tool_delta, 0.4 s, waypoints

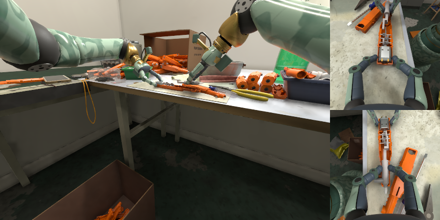R 66 65 347, -53 78 33, 54 0 84, 7, tips 0 -9 96, 0 9 97. L -23 83 407, 68 58 -45, -56 0 -83, 21, tips 0 16 96, 0 -16 96. Head 32 23. Camera 96, 0 39 92, 100 0 0

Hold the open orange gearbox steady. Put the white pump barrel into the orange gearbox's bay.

R496500507499496502493t500504499i500494498 L500500500500500500485t500488496i500518493
